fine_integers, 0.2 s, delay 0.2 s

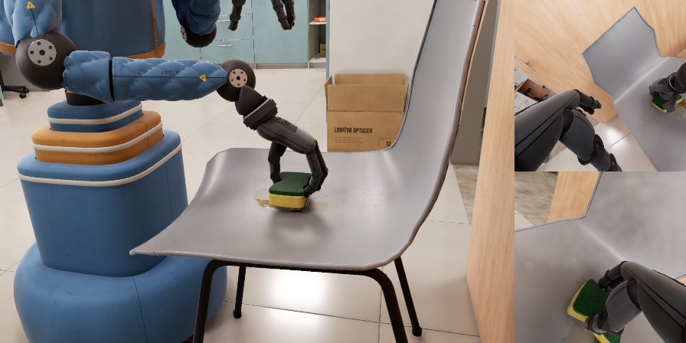R 545 -189 484, -3 0 -100, 100 8 -3, 44, tips 18 14 124, 26 74 125, 6 74 125, -15 69 122. L 431 19 757, 0 0 -100, -100 0 0, 96, tips 17 13 122, 29 -106 123, 6 -107 125, -18 -107 121. Camera 710 -962 823, -28 89 -37, 96 28 -5
54493,-18896,48413,-21198,-22893,289,4383,1776,1360,12436,2599,7409,12521,560,7378,12500,-1455,6924,12187,43073,1901,75691,22209,-22208,-46,9600,1686,1263,12196,2906,-10597,12349,560,-10688,12460,-1799,-10704,12098

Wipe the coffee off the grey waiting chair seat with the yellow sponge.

49514,-19337,48320,-21182,-22860,360,2854,1724,2055,12392,2589,7087,12456,560,7222,12472,-1410,6725,12063,43090,1927,75686,22216,-22212,-27,9600,1686,1263,12196,2906,-10597,12349,560,-10688,12460,-1799,-10704,12098
